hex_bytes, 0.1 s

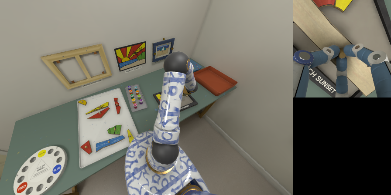R 248 697 560, -17 91 37, 65 -18 74, 8, tips 0 -13 146, 11 5 147, -10 5 146. Base. Head -29 51. Camera 800, 0 78 63, 100 0 0

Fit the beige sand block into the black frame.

73A87480E83A78A818FFF800800800800800800800800800800800800800800
